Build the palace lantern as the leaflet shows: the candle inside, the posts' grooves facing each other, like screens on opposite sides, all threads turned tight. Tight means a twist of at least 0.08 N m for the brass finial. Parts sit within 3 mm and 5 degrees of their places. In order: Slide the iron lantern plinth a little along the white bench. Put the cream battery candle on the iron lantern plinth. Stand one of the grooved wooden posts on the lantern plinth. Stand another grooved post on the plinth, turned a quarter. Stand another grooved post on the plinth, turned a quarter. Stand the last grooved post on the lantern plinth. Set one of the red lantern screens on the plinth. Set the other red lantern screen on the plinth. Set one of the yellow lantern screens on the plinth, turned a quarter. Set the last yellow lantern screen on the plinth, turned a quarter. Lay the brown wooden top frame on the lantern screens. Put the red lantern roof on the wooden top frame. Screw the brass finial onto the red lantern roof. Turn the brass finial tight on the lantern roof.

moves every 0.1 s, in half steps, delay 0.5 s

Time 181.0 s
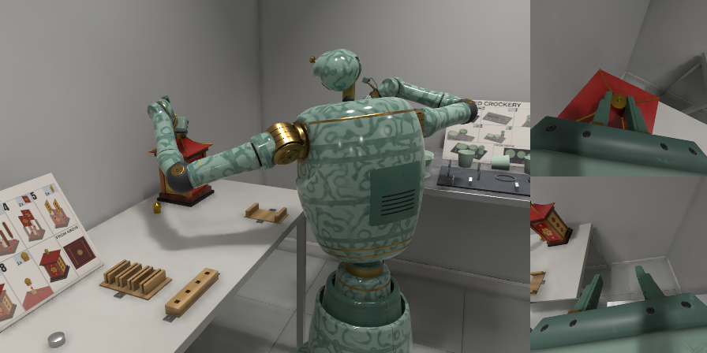C520 R584598706423558528534500594058e684584652 L416603650510557582599500487024e435608547

L500498497500500500533
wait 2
L501500498
L501498498
L501492488497500500500
L501482476
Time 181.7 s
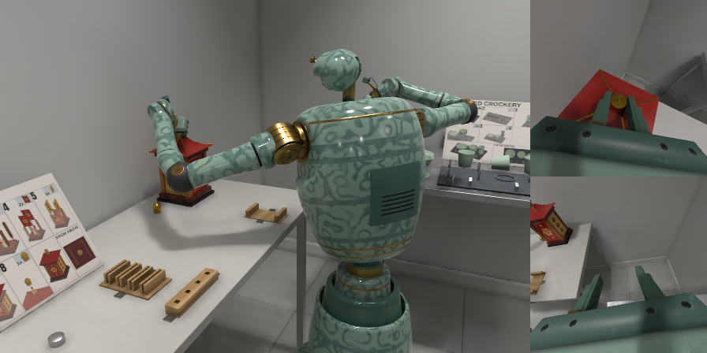C520 R584598706423558528534500594058e684584652 L416602650511557582599500487043e435608547

L499468459497496500500
L497464445497492500500
L495484441492482501500
L495510441486472499500
L494528445483468499500
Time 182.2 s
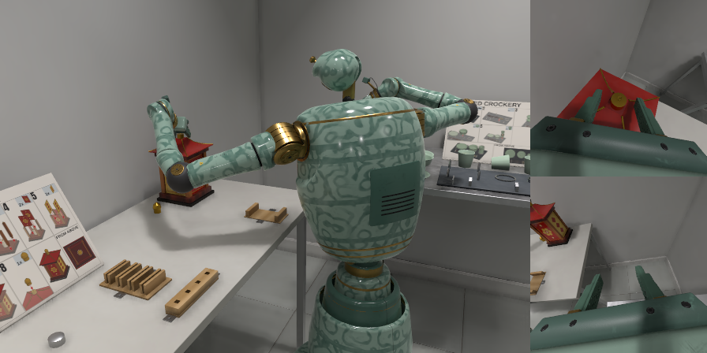C520 R584598706423558528534500594058e684584652 L416602649510557581599500487057e435607547

L492538448484466498500
L487542447482466497500
L484542445481466495500
L481540440480466493500
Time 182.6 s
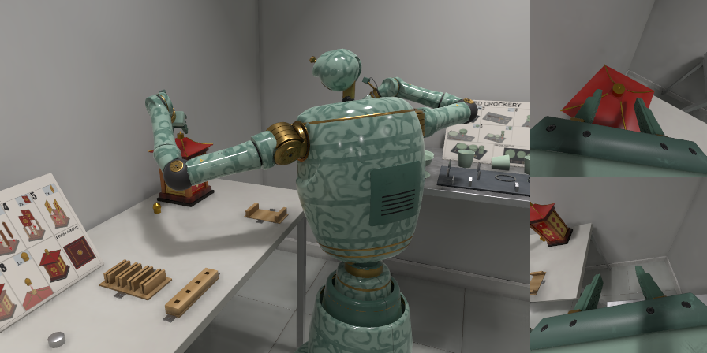C520 R584598706423557528534500594058e684584652 L415597639505560580600500494057e436602538

L476538436482466491500
L469534428480466490500
L463530424480468490500
L458524417480468487500
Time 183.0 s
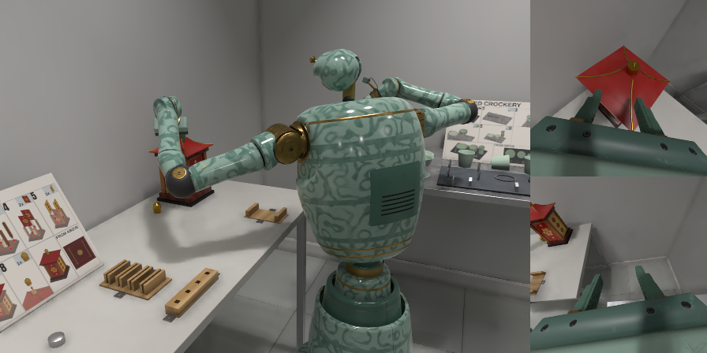C520 R584598706423557528534500594058e685584652 L413603627487568572598500518057e439605531

L452520415481468485500
L447516414481468485500
L446516419481470483500
L451516429482470481500
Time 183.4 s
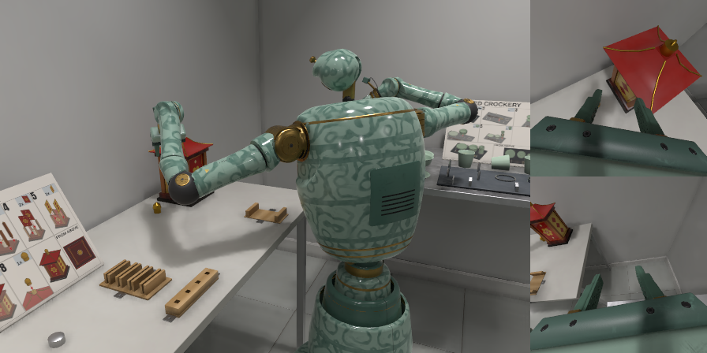C520 R584598706423557528534500594058e684584652 L408611614476578558591498541057e441608526

L454518445483468482500
L464524465485468483500
L475530483485468483500
L488538509487466485500
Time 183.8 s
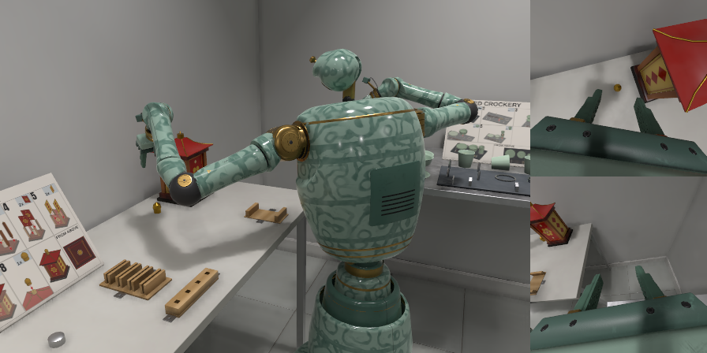C520 R584598706423557528534500594058e685584652 L398615597472587541580497560057e443607522

L500544530488466486500
L512548550490466487500
L519552560493466487500
L524554564493466487500
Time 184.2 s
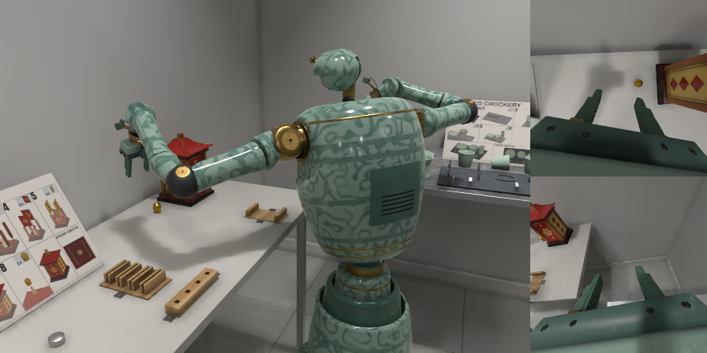C520 R584598706423557528534500594058e685584652 L389619586477594525564495576057e441601522

L527556566495464486500
L529556568497464485500
L528556562497466485500
L521548549498470486500
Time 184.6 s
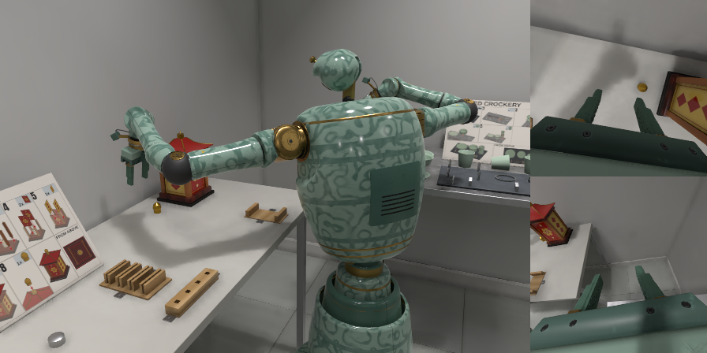C520 R584598706423558528534500594058e684584652 L388628591482598511544498590057e438591527

L516540532501472486500
L509528517503478490500
L504520505503484492500
L502510501502492494500
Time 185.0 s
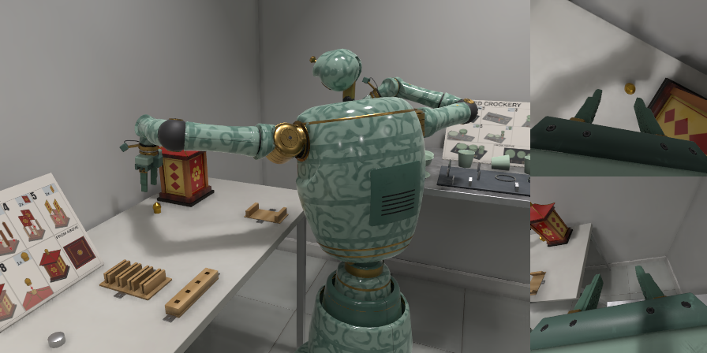C520 R584598706423558528534500594058e684584652 L393640603490599502519500598057e435572541

L501504498501496496500
hold
hold
hold
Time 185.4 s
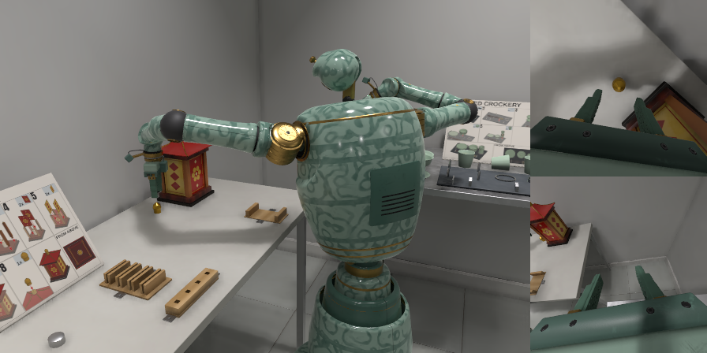C520 R584598706423558528534500594058e684584652 L397648610499600499499501600057e433570553

L497520498500500503500
L494542498
L492556497
L494554498500500503500
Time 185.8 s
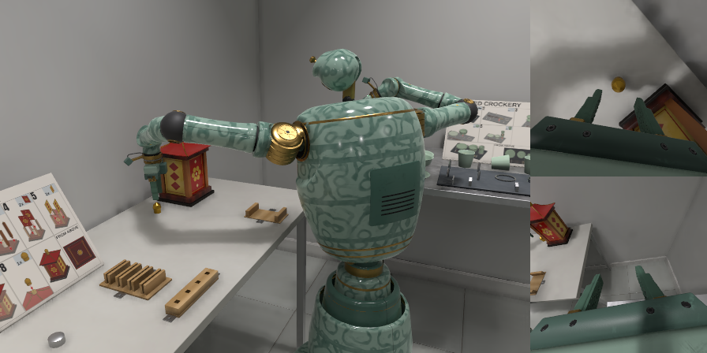C520 R584598706423558528534500594058e684584652 L397650611502600500494500600057e433571553

L497546498
L498534499
L500518500
hold
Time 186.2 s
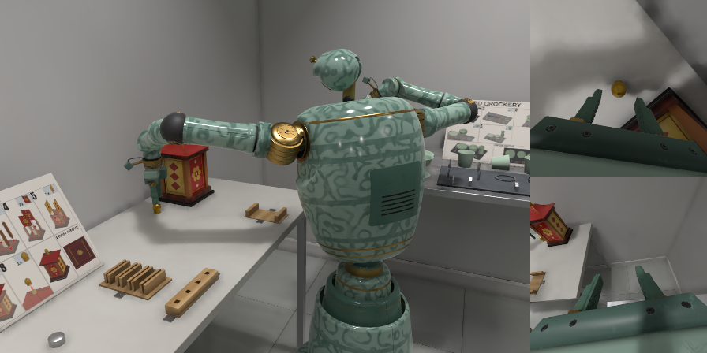C520 R584598706423558528534500594058e685584652 L396655610501600500494500600057e433572554

hold
hold
L501500498500500500460
L501500498500500500460
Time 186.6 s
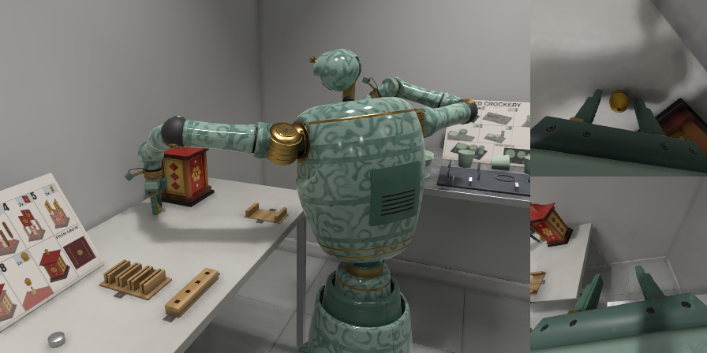C520 R584598706423558528534500594058e684584652 L395664610499600500495500600057e432576557

L501500498500500500464
hold
hold
hold
hold
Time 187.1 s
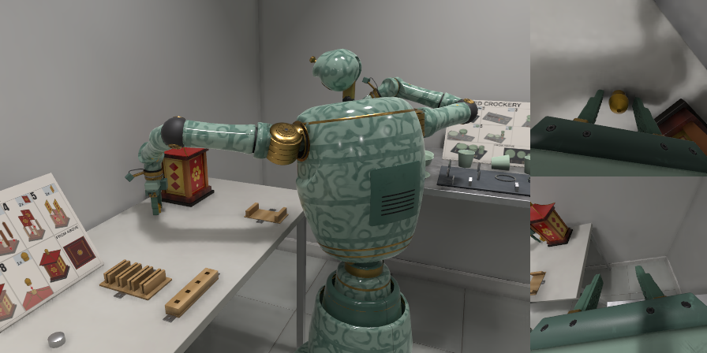C520 R584598706423558528534500594058e684584652 L395664610499600500495500600036e432576557

L498480499
L501458496
L504436485506502499500e503492450
Re499500502 L509424472512504497500e508502418
L516416452521506496500
L528412443524508495500
L539408449522508494500
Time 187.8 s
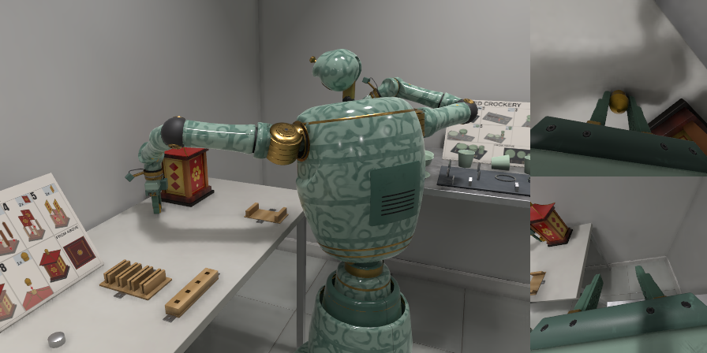C520 R584598706423558528534500594058e684584652 L395663610499600500495500600030e432575557

L542404462515504494500
L542400474509500494500
L541396486
L541392496500498497500
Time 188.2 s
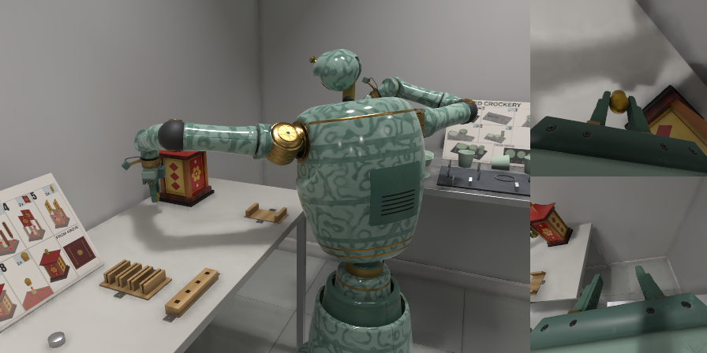C520 R584598706423557528534500594058e684584652 L397649605501600508497492600029e434576540

L539390502497496498500
L537390508497494498500
L536390512494494498500
L538392516494494498500
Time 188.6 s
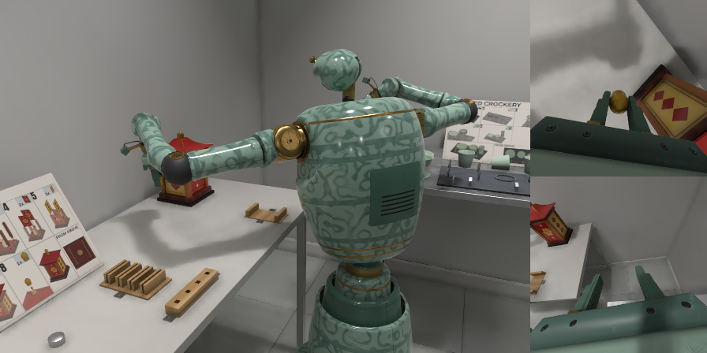C520 R584598706423557528534500594058e685584652 L404632598504598521500479598029e438594526

L537392521494492498500
L536394525493490500500e505414536
L535396530493490500500e512406544
L535400537491488498500e521396551
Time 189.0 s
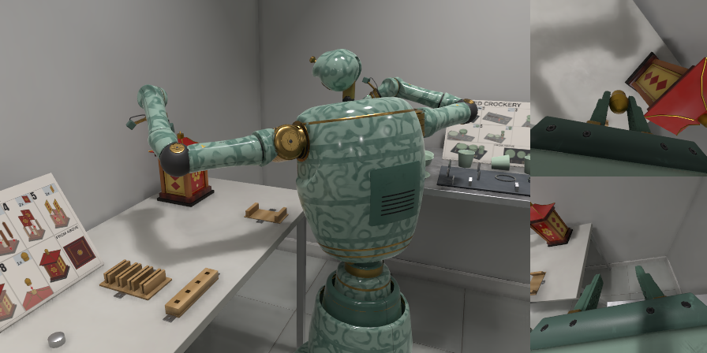C520 R584598706423557528534500594058e684584652 L412607598505598521496479598030e437586528

L533402543488486499500e535390552
L529414558487482500500e545388570
L522434573487478500500e546408585
L510482586490474500500
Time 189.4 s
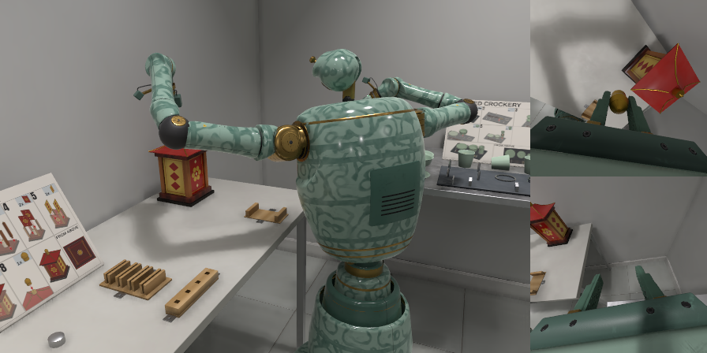C520 R584598706423557528534500594058e684584652 L419585602504599517490484598030e437568534

L496530590492474501500
L484566583494476501500
L480582573497478500500
L476590565499480502500
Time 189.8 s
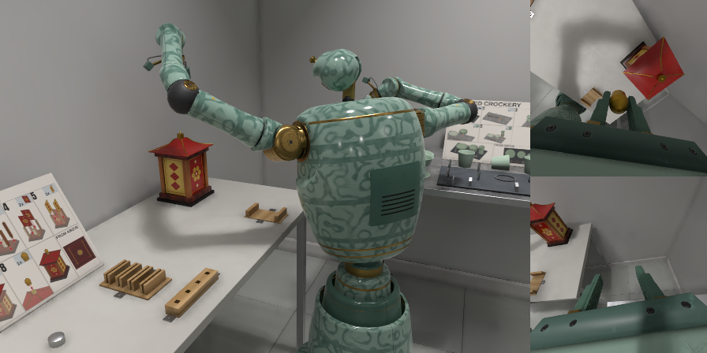C520 R584598706423557528534500594058e684584652 L426565611503600509479492598030e444545546

L477592560499482502500
L479586557499484502500e482552547
L480576553500484503500e486548545
L486550545502486501500e496532542
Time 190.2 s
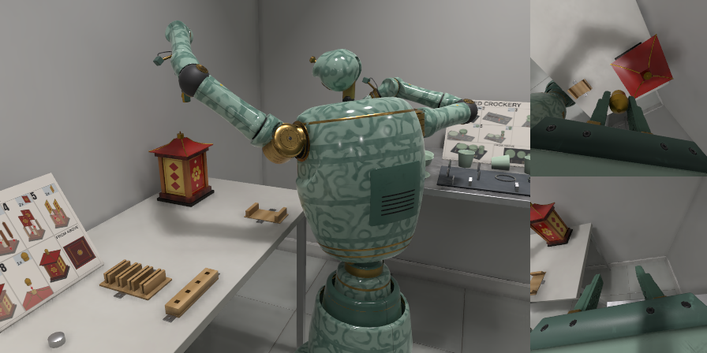C520 R584598706423558528534500594058e684584652 L426567629502600502462499593030e447540565

L495524536502488501500e503518535
L500508523502492501500
L500504510502496501500
hold
